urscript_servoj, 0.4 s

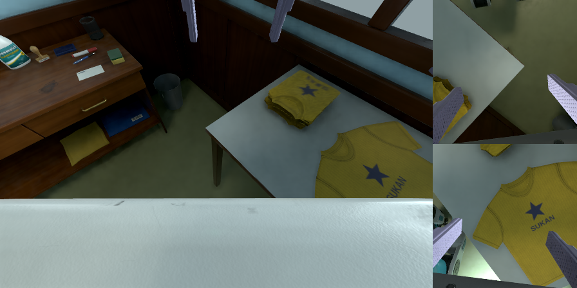R joints -3 119 30 105 -54 105 -151, 334 -383 1119, 0 0 -100, 0 -100 0, 128. L joints 130 1 -103 65 131 -97 63, 439 -31 1115, 0 0 -100, 0 100 0, 128. Torso joints 304. Base. Head 0 60. Camera 136 0 1256, 50 0 -87, 0 -100 0
servoj([-0.0458, 2.0776, 0.5298, 1.8345, -0.9356, 1.8334, -2.6376]) # right
rq_move(0) # right
servoj([2.2654, 0.0116, -1.7893, 1.1417, 2.2834, -1.6937, 1.0973]) # left
rq_move(0) # left
set_torso([0.304])
set_base([0.000, 0.000, 0.0000])
set_head([-0.0017, 1.0494])

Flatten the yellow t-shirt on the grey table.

servoj([-0.0469, 2.0778, 0.5291, 1.8317, -0.9361, 1.8355, -2.6403]) # right
servoj([2.2647, 0.0086, -1.7890, 1.1386, 2.2831, -1.6935, 1.0975]) # left
set_base([0.035, -0.004, -0.2421])
